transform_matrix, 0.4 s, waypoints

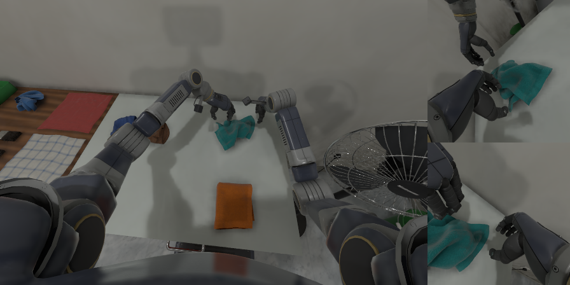R 622 -158 882, 3 0 -100, 100 0 3, 46, tips 15 17 124, 21 77 125, 4 78 125, -13 78 122, -28 80 109. L 607 12 871, 9 -3 -100, -9 100 -4, 47, tips 15 -16 125, 21 -78 126, 4 -78 125, -13 -78 122, -28 -80 109. Base. Head 5 57. Camera 104 6 1432, 54 5 -84, 9 -100 0
right matrix: 0.004 0.999 0.032 0.622 1.000 -0.004 0.000 -0.158 0.000 0.032 -0.999 0.882; gripper: 0.046; thumb: 0.015 0.017 0.124; index: 0.021 0.077 0.125; middle: 0.004 0.078 0.125; ring: -0.013 0.078 0.122; little: -0.028 0.080 0.109
left matrix: -0.992 -0.087 0.087 0.607 -0.089 0.996 -0.028 0.012 -0.084 -0.035 -0.996 0.871; gripper: 0.047; thumb: 0.015 -0.016 0.125; index: 0.021 -0.078 0.126; middle: 0.004 -0.078 0.125; ring: -0.013 -0.078 0.122; little: -0.028 -0.080 0.109
base: 0.000 0.000 0.000
head: 0.086 0.994

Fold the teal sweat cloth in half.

right matrix: 0.110 0.994 0.021 0.632 0.994 -0.110 -0.011 -0.150 -0.009 0.022 -1.000 0.873; gripper: 0.044; thumb: 0.015 0.018 0.124; index: 0.021 0.076 0.125; middle: 0.004 0.077 0.125; ring: -0.013 0.077 0.122; little: -0.028 0.079 0.109
left matrix: -0.988 -0.126 0.089 0.600 -0.131 0.990 -0.048 0.023 -0.082 -0.059 -0.995 0.874; gripper: 0.060; thumb: 0.015 -0.009 0.125; index: 0.021 -0.084 0.126; middle: 0.004 -0.085 0.125; ring: -0.013 -0.085 0.122; little: -0.028 -0.086 0.109
